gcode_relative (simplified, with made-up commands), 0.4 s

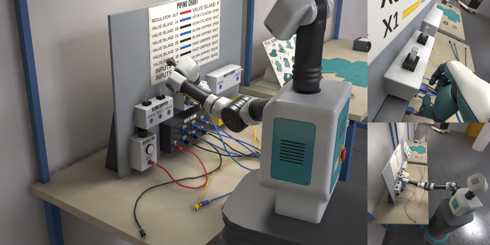R 561 -602 221, 25 -7 -96, -28 -96 0, 12, tips 17 28 107, 17 67 108, 7 44 74, -10 39 64, -21 39 59. Base. Camera -238 1096 963, 41 -82 -40, -90 -44 -1

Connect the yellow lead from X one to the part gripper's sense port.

G91 G1 X-26.5 Y38.4 Z19.5 A0.5 B-0.7 C10.6 S12.7
M100 (ring) 0.0 1.0 1.0
